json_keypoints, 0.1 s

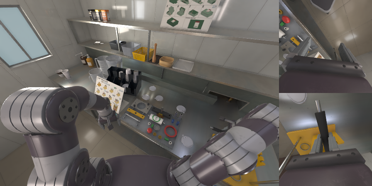R 307 -608 213, 15 -6 -99, 87 -46 16, 23. L 322 186 296, 1 0 -100, -28 96 0, 94. Base. Camera 24 -2 879, 72 0 -69, 0 -100 0
{"right": {"points": [289.2, -599.9, 331.0, 288.5, -597.7, 209.1, 326.0, -617.6, 216.1]}, "left": {"points": [321.0, 186.1, 415.9, 306.0, 240.6, 295.7, 337.7, 131.0, 296.1]}, "base": [0.0, 0.0, 0.000]}

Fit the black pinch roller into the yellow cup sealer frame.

{"right": {"points": [261.6, -642.1, 331.4, 264.4, -642.6, 210.0, 295.8, -661.2, 216.5]}, "left": {"points": [321.1, 186.4, 415.8, 306.0, 240.8, 295.6, 337.7, 131.3, 296.1]}}
